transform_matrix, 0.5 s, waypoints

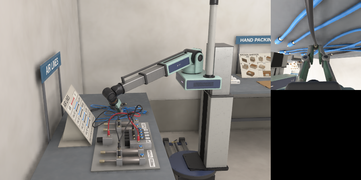R 641 265 856, -31 -57 -76, 87 -48 0, 12. Base. Camera 632 2211 1591, -5 -96 -28, -100 6 -1
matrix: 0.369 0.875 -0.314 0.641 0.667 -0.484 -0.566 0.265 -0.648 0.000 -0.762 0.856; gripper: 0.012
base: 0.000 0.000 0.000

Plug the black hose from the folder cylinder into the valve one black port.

matrix: 0.536 0.819 -0.207 0.607 0.764 -0.574 -0.294 0.324 -0.359 -0.001 -0.933 0.931; gripper: 0.000
